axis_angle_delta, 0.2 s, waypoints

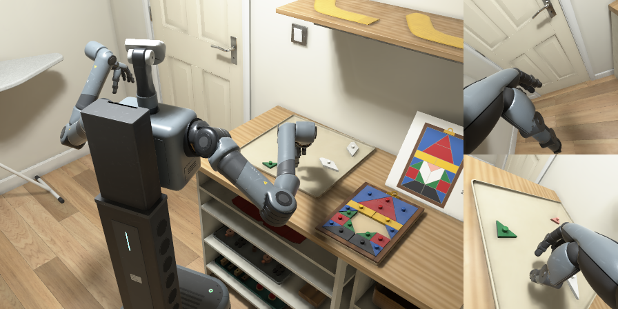R 407 -396 71, 0 0 -100, 93 38 0, 15, tips 17 25 124, 25 68 125, 6 44 75, -13 40 67. L 450 426 228, 0 0 -100, -100 0 0, 96, tips 17 13 122, 29 -106 123, 6 -107 125, -18 -107 121. Base. Camera -999 -796 1105, 74 36 -57, 42 -91 -3

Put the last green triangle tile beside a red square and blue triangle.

right position: 1.0 4.5 0.0; rotation: 0.01 0.01 1.00 18.0; gripper: 1.5; thumb: 0.0 0.0 0.0; index: 0.0 0.1 0.0; middle: 0.0 0.0 -0.1; ring: 0.0 0.0 0.0
left position: 0.0 0.0 0.0
base: 0.0 0.0 0.0
